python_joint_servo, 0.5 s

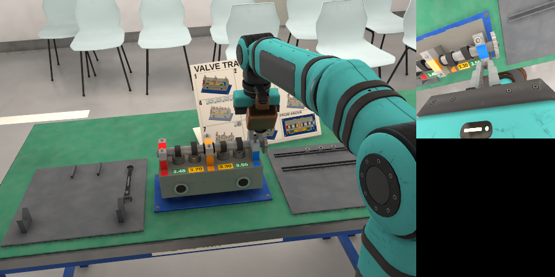R joints -13 -5 104 0 80 -170, 596 126 968, 0 0 -100, 5 -100 0, 12. Camera -269 224 1500, 85 3 -53, 0 -100 -5
arm.servo_j([-0.231, -0.079, 1.810, 0.002, 1.404, -2.964])
arm.gripper.move(0.012)

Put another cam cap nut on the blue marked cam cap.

arm.servo_j([-0.230, -0.075, 1.822, 0.003, 1.396, -2.965])
arm.gripper.move(0.000)
